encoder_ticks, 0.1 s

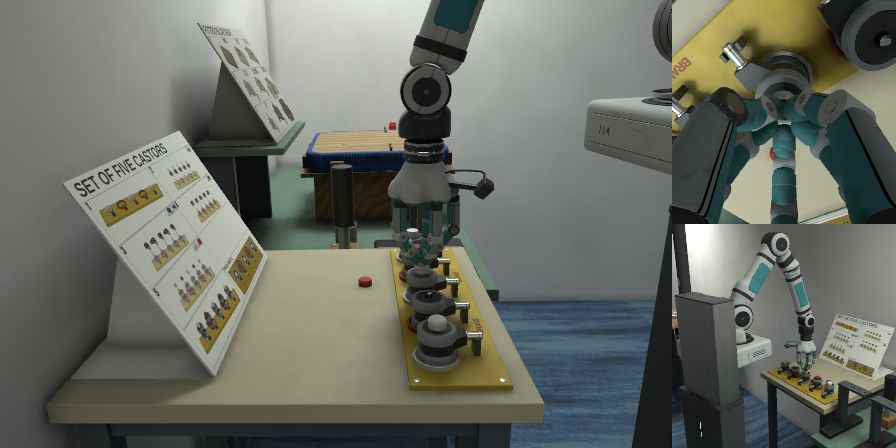R joints 13 29 131 1 20 -3, 432 -84 90, 0 0 -100, 98 -18 0, 10, tips 0 -13 146, 12 -4 146, 8 11 146, -7 10 146, -12 -4 146. Torso joints 752. Base. Camera 662 682 399, -12 -94 -31, -99 13 -4
2196,2378,3539,2055,2273,2009,10,0,-13,146,12,-4,146,8,11,146,-7,10,146,-12,-4,146,752,0,0,2048

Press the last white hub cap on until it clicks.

2196,2378,3539,2055,2273,2009,0,0,-8,145,7,-3,144,4,6,144,-4,5,144,-6,-2,144,752,0,0,2048
